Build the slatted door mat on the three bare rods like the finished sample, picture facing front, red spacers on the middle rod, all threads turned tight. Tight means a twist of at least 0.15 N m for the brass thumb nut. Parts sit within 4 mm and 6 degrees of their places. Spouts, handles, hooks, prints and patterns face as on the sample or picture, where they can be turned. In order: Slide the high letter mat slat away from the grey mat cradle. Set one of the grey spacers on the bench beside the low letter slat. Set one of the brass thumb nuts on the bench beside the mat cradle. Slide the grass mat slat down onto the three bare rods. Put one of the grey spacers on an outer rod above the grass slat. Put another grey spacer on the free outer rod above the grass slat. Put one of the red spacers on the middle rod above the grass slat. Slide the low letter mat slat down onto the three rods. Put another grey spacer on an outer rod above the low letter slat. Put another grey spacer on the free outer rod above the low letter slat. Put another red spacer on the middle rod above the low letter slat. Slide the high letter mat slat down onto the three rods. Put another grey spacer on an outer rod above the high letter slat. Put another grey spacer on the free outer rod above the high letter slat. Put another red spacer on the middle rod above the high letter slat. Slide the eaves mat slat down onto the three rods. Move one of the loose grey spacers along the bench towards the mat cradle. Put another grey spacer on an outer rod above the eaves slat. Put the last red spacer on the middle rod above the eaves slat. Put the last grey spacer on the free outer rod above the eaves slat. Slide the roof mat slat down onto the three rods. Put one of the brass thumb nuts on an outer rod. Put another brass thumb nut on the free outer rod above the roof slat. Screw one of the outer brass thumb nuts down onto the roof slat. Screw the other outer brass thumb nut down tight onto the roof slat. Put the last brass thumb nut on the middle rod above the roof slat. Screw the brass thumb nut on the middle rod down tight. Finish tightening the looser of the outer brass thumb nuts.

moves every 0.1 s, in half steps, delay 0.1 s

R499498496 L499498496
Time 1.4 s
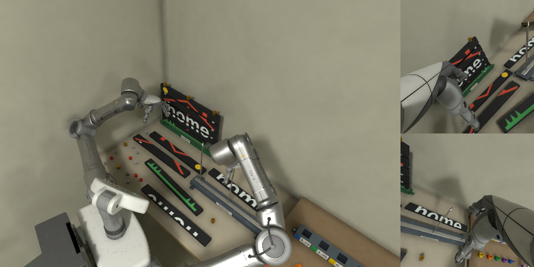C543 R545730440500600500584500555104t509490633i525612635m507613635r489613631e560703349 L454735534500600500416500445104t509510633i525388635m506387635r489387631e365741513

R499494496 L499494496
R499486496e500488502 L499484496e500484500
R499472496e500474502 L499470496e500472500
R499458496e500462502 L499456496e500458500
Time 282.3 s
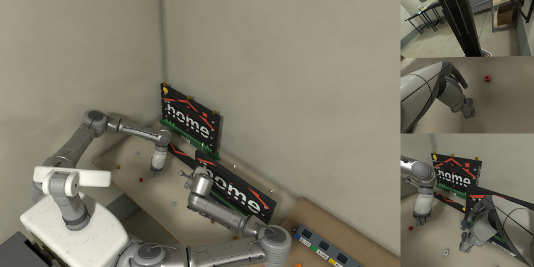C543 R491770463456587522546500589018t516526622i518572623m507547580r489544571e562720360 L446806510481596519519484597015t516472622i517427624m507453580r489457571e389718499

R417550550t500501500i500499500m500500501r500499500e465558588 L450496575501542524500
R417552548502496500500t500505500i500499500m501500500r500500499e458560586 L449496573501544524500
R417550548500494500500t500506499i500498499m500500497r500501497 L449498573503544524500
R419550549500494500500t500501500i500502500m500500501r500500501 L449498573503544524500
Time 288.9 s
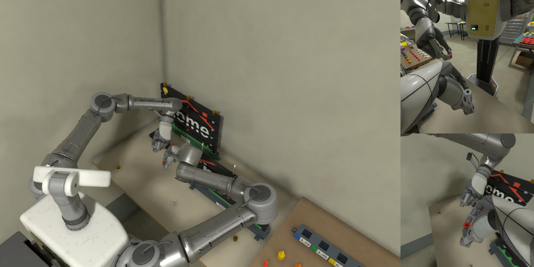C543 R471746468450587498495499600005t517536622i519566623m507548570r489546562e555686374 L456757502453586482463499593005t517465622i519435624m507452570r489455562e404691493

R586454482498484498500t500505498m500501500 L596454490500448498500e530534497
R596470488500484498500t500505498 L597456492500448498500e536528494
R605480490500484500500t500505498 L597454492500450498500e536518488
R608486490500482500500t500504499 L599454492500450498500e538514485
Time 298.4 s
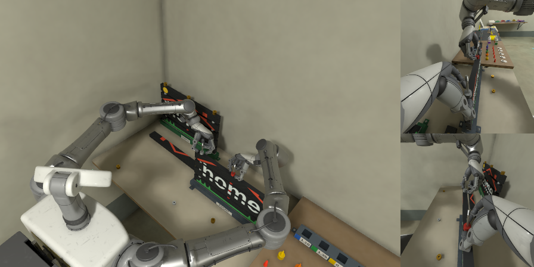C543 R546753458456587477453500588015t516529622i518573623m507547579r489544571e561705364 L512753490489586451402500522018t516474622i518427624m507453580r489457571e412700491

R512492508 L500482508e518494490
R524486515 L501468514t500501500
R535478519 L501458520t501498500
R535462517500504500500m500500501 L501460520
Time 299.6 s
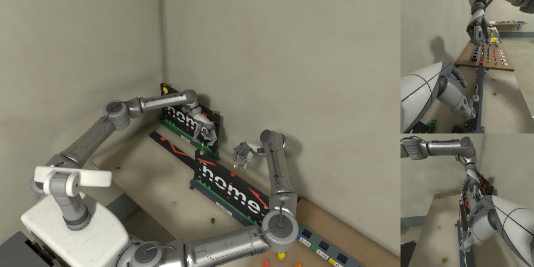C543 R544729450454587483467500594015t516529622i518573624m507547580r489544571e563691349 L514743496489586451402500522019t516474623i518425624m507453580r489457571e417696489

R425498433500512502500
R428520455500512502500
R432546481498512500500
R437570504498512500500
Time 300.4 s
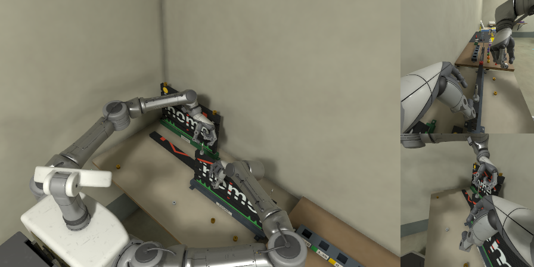C543 R517753446450586491485501599015t516529622i518573624m507547580r489544571e563692339 L514743496489586451402500522019t516474623i518425624m507453580r489457571e417696489

R440590524502514500500
R440588526502512500500
R442590526502512500500
R442590526502514500500
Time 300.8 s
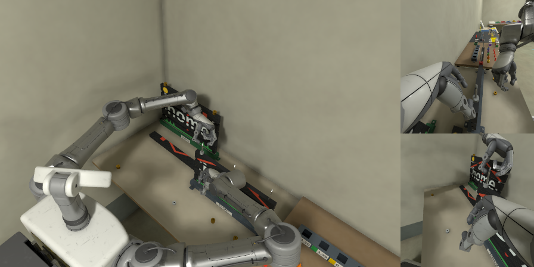C543 R506770451450587496492501600015t516529622i518573624m507547580r489544571e564699349 L513743496489586451402500522019t516474623i518425624m507453580r489457571e417696489

R440590524502514500500
R440590524502514500500
R442590526502514500500
R445590527502514500500
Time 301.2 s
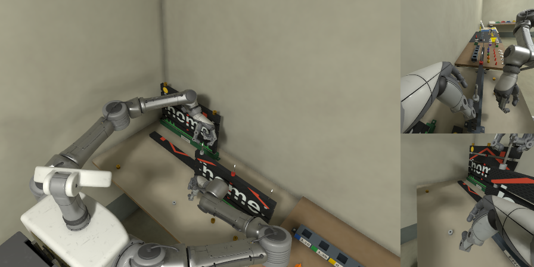C543 R494788456450587500502501600015t516529622i518573624m507547580r489544571e563722356 L513743496489586451402500522019t516474623i518425624m507453580r489457571e417696489

R447584527502512500500
R457568520502510500500
R470548513502508498500
R483528506
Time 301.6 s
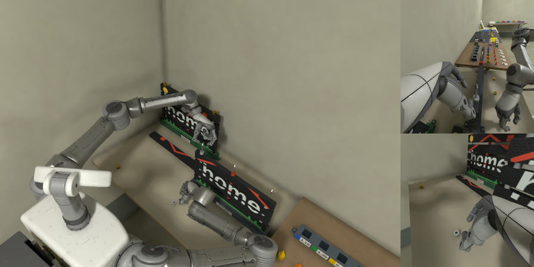C543 R485803461450587504508501600015t516529622i518573624m507547580r489544571e557743360 L513743496489586451402500522019t516474623i518425624m507453580r489457571e417696489

hold
hold
R498498500
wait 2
R500498500 L498498498
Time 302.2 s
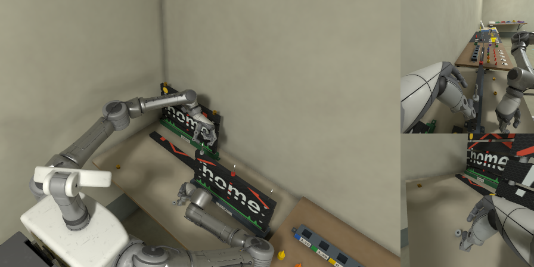C543 R485804461450587504509500600015t516529622i518573624m507547580r489544571e556745361 L513743496489586451402500522019t516474623i518425624m507453580r489457571e417696489

hold
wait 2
Lt500500501i500498502m500500502
Lt498507506i500489508m499499514r500501507
Lt496520512i502475512m498484538r499496532
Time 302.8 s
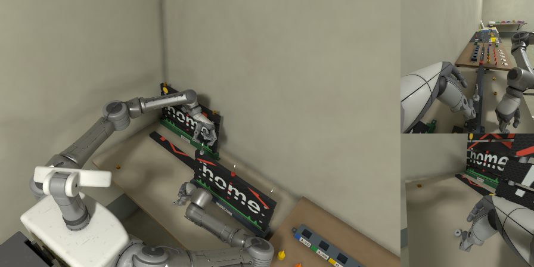C543 R485804461451587504509500600015t516529622i518573624m507547580r489544571e556745361 L514743496489586451402500522022t515476625i517421627m507453584r489457573e417696488

Lt494529510i503472509m499451550r498472554
Lt495528504i505480503m500439538r498435550
Li506491499m502452515r500436527
Li504494498m501477501
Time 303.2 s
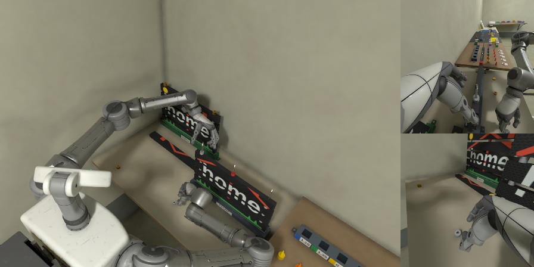C543 R485804461451587504509500600015t516529622i518573624m507547580r489544571e556745361 L514743496489586451402500522098t509508634i522393636m506395636r487402633e417696488

Lr501485498
Lt500501500i501494498m500497500r501495499
R496504499 L488488494504496499500
R492512500 L475474487506490501500
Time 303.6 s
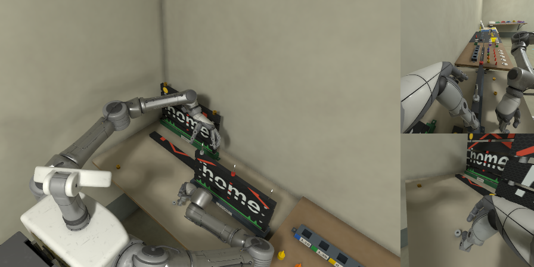C543 R485804461450587504509500600015t516529622i518573624m507547580r489544571e556745361 L513743496489587451402500521104t509510633i524392636m506387635r489387631e416696489

R484522500 L452452480511480502500e415436524
R479532499 L436436472513472501500
R477536497 L425424466515466501500
R479536499 L420422463517466502500
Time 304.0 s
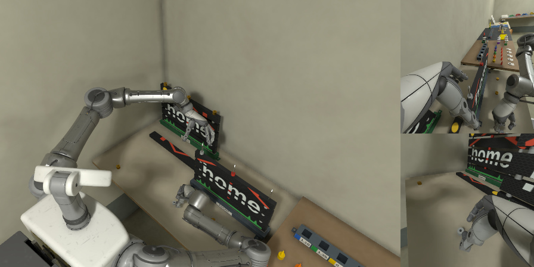C543 R481811461450587504509500600015t516529622i518573624m507547580r489544571e553752361 L502731491497591458400497502104t509510633i525392636m506387635r489387631e393678493

R484530500 L419426459517466502500e394386467
R487524499 L416434458517466502500
R491516498500500502500t500503500i500496500 L412444457517464504500
R494508499t501505500i501495500 L405456454517464504500
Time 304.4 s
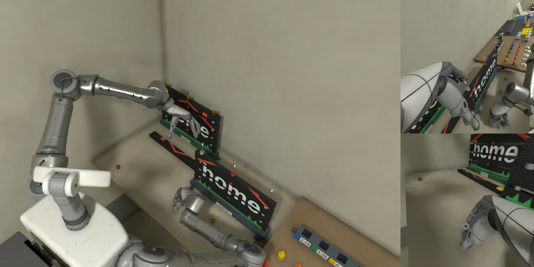C543 R479816461450587504509500600014t516529622i518572624m507547580r489544571e551757361 L485717484505595471403498476104t509510633i525392636m506387635r489387631e370654483

L405470452515466503500e413424434
Rt501504500i501495500 L407478454513468503500
Rt501504500i500496500 L426484462511474504500
Rt501504500i500496500 L447488475509482504500
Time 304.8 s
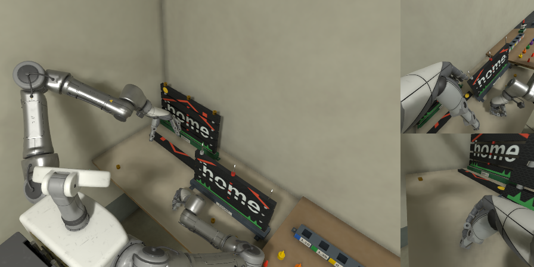C543 R478816461450586504509500600006t517534622i519566624m507547580r489544571e551757362 L466712475510598482411500454104t509510633i525392636m506387635r489387631e352642470

Rt499500500i500499500 L473494488505490503500
R500502500t500502499i500497498m500500498r500500499 L490498494
Rt500504499i501496498m500500496r500500497
Rt500505499 L500500498500500502500
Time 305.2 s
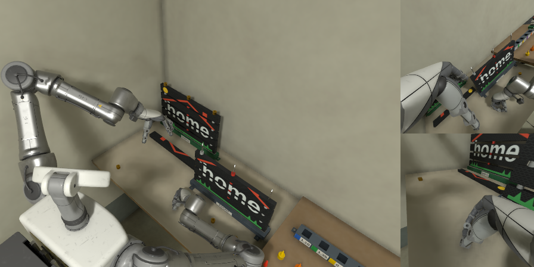C543 R478817462450586504509500600005t517535621i519565623m507547578r489544570e550757362 L463712474509598485413501450104t509510633i525392636m506387635r489387631e349641469

Rt500504499m500500497r500500497
Rt500504499m500500497r500500497
hold
Rt500504500i500496499m500500497r500500497
Rt500504500m500500497r500501497
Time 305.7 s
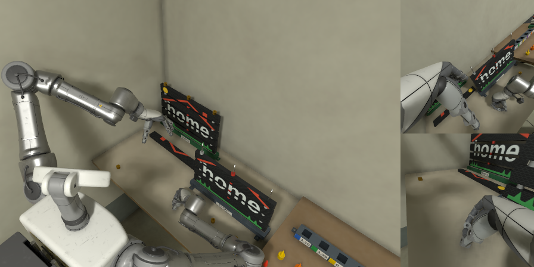C543 R478817462450586504509500600005t517535621i519565623m507547574r489544565e550757362 L463712474509598485414500450104t509510633i525392636m506387635r489387631e349641469

L502498498
Rt500504499m500501497r500501498
hold
hold
hold
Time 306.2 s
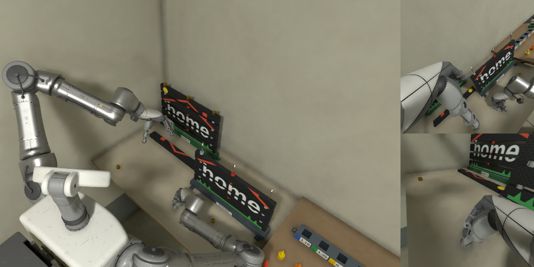C543 R478817462450586504509500600005t517535622i519565623m507548570r489545562e551757362 L463712474509598485414500450104t509510633i525392636m506387635r489387631e349641469

L500500498e499524523
Le495550542
Le495560548
Le496562546
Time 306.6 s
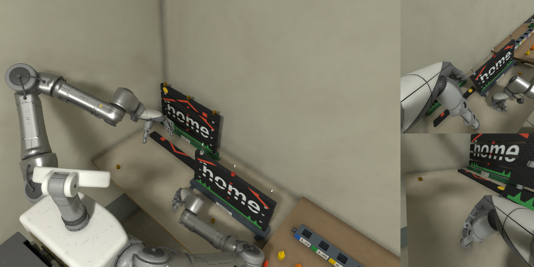C543 R478817462450586504509500600005t517535622i519565623m507548570r489545562e551757362 L463712474509599485414500450104t509510633i525392636m506387635r489387631e348649475

Le500560543
Le503560540
Le505560540
Le509562539
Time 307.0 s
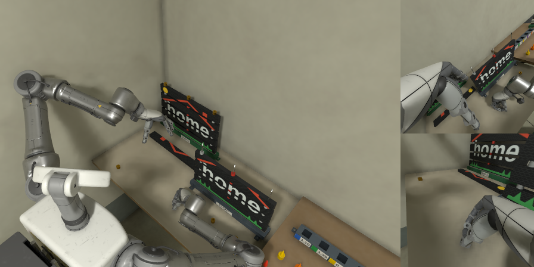C543 R478817462450586504509500600005t517535622i519565623m507548570r489545562e551757362 L463712474509599485414500450104t509510633i525392636m506387635r489387631e348661483

Le512564536
Le514566536
Le518570535
Le522570532
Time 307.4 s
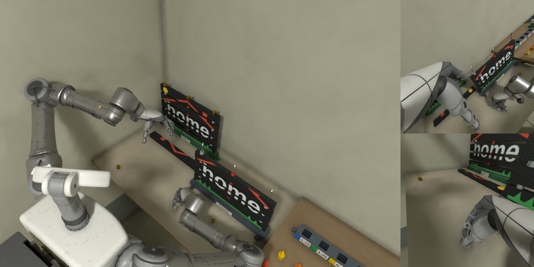C543 R478817462450586504509500600005t517535622i519565623m507548570r489545562e550757362 L463712474509598485414500450104t509510633i525392636m506387635r489387631e350675490

Le528574531
Le529572528
hold
hold
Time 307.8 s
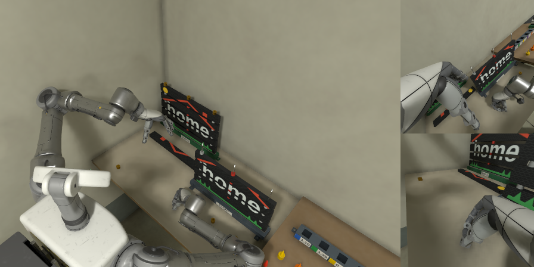C543 R478817462450586504509500600005t517535622i519565623m507548570r489545562e551757362 L463712474509598485414500450104t509510633i525392636m506387635r489387631e354687495

Rt500504499r500501500
Rt500504499
Rt499504499
R499496496t499504499 L500504502t501496500i500498499m500503500r500503500
R499486496t499504499e505486505 L503520514500498502500t501492501i500502499m500507500r500506500
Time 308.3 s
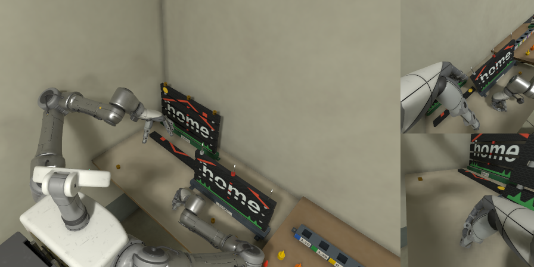C543 R478817462450586504509500600005t517535622i519565623m507548570r489546562e551757362 L463712474509598485413500450104t509510633i525392636m506387635r489387631e354687495

R503470497500502500500t499503499i500497499e511476504 L509540531502496502500t502490500i500505499m500509500r500509500
R515452494t499502499i500498499m500500501e518464498 L515560546502494502500t502490500i500507499m500510500r500510500
R530436487500506500500t499502499m500500502r500499502e527452486 L519576557502492502500t502490500i500507499m500511500r500511500
R547424481500508500500t499502500m500499503 L523584563505492503500t502490500i500509500m500511500r500511500
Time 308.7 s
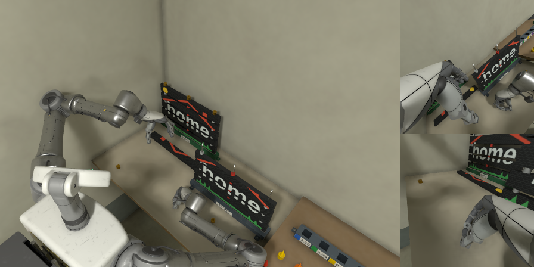C543 R482808460450586506511500599006t517535622i518565623m507548571r489546563e554750360 L466724484508599486416499446079t511496634i524400635m506400635r489400631e355694497

R558418474500510500500t499502500r500499502 L523584563507492503500t501494500i500510500m500511500r500511500
R568414472500512500500t499502500 L523584563507492503500t501495500i500505500m500505500r500505500
R569412470500512500500t499503499 L521586563505492503500t501497500i500505500m500504500r500504500
R569412470500512500500t499504499i500497499 L521588565505492503500t500496500i500501500m500501500
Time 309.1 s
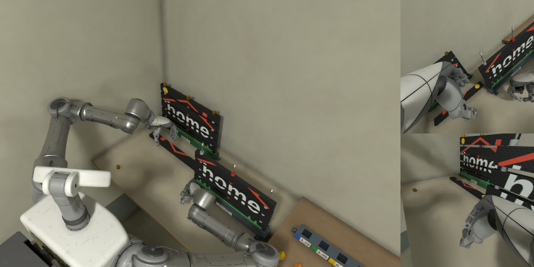C543 R493793456451586510519500598006t517534622i518565623m507547573r489545564e562736350 L470740496506599489418499442064t512489634i524409635m506409635r489409631e359705499

R568412472500512500500t500505499i501496499m500501499r500501499e522406452 L521586567504492501500t500500501r500501500
R568414472498512500500t499505499e516404453 L521586567506492501500t500499500i500501500m500501500r500501500
R569412472498512500500t499504499m500501498r500501498 L521586567507490503500
R569414472500512500500t499503499r500500499 L521584565507490503500
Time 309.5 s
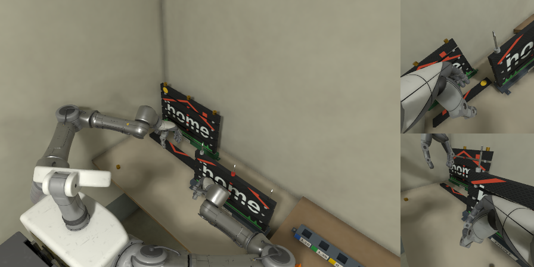C543 R508774451452586514528500596005t517535622i519565624m507548572r489545564e565717338 L475758510504600492422499438060t512487634i524410635m506411635r489411631e364716500

R568412472500512500500t499502499i500497499 L523586564505492503500
R568414472500512500500t499502499m500499501r500499501 L523584564506492501500
R568412472500512500500t499502499m500499502r500499502 L521586567506492501500
R568412472500512498500t499503500 L521584567506492501500
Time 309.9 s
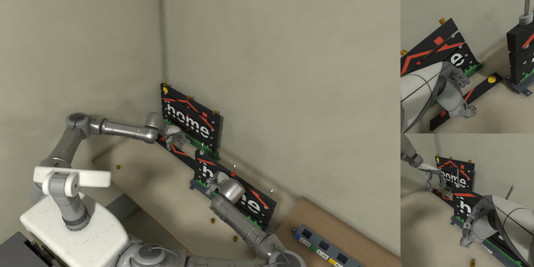C543 R523756445453586519536500593006t517535622i518565624m507548571r489545563e564701325 L480776524502600495425499433059t513486634i524411635m506411635r489411631e371726499

R568414472498512498500t499503500 L521584565505492503500e551544490
R569416472498512500500t499503499m500500501 L520580561507492503500e551540488
R573424471500514500500t499503499 L516568554506492501500e549536489
R580440465500518500500t499503499 L511548540504494499500
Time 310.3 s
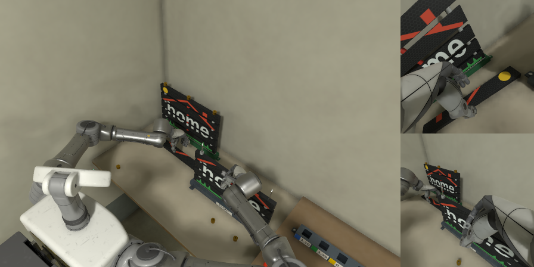C543 R538739440455586523545500590005t517535622i518565624m507547573r489545565e560689315 L484794538500600498429499430059t513486634i524411635m506411635r489411631e381734497

R586460462500522500500t499503499 L507528523504496499500
R595480460500528498500t499503499 L502510510
R599492459498530498500t499503499
R601498458498530500500t499503499
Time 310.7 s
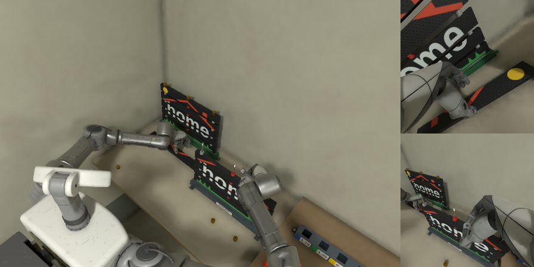C543 R560732431460586531562500579005t517535622i518565624m507547573r489545565e557687306 L486799542500600500431500428059t513486634i524411635m506411635r489411631e383737496

R599498459500530500500t499503499
R596500462500530498500t499503499e492494483
R583498467500526498500t499504499i501496498
R558496476500518498500t499505499i501495498m500500499r500501499
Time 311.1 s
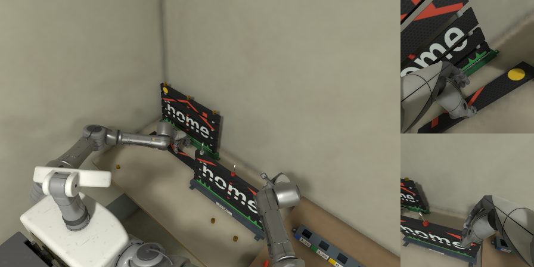C543 R579732424466586538575501566005t517535622i518565624m507547573r489545565e554685301 L486799542500600500431500428059t513486634i524411635m506411635r489411631e383737496

R533500484500512498500t499505499m500501498
R511498493t499504499r500501498
R500498498t499503499i501497499r500500499
Rt499503499m500500501r500499501
